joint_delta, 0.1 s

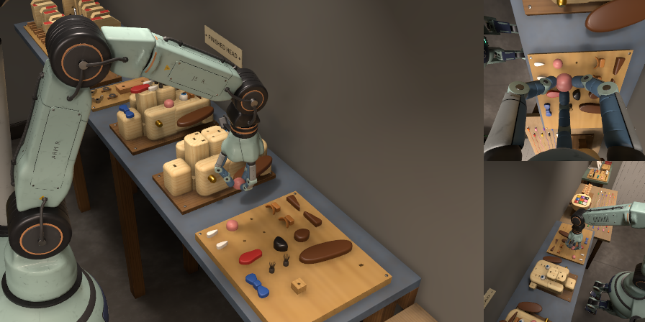R joints 3 7 105 5 61 19, 424 -6 140, 0 6 -100, 91 -41 -3, 22, tips 0 -22 146, 19 11 146, -12 7 146. Torso joints 275. Base. Camera -16 -933 957, 35 73 -59, 91 -42 2

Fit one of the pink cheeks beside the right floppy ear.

R441495456492546565485t500512495i485490492m514492492
